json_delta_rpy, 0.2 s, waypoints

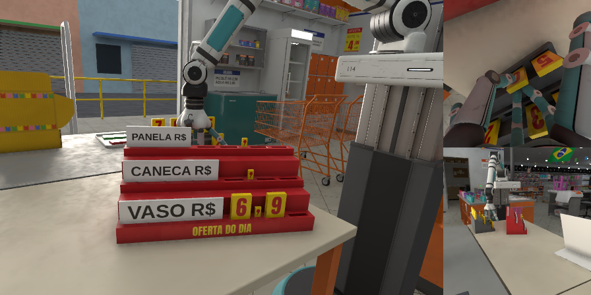R 575 -271 88, 0 0 -100, 3 -100 0, 21, tips 0 -19 147, 113 -37 129, 11 15 147, -11 15 147, -112 -36 129. Base. Camera 924 474 338, -50 -82 -26, -86 51 6

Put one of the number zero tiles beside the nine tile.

{"arm": {"position": {"x": 0.0, "y": -1.4, "z": -0.4}, "rotation": {"roll": 0.1, "pitch": 0.1, "yaw": -0.5}, "grip": 0.09, "thumb": {"thumb_x": 0.0, "thumb_y": 5.0, "thumb_z": 0.0}, "index": {"index_x": -1.3, "index_y": 1.0, "index_z": 1.1}, "middle": {"middle_x": -2.5, "middle_y": -3.5, "middle_z": 0.0}, "ring": {"ring_x": 3.0, "ring_y": -3.5, "ring_z": 0.0}, "little": {"little_x": -0.3, "little_y": 0.0, "little_z": -0.3}}, "base": {"forward": -0.3, "left": -0.5, "turn_left": 0.0}}
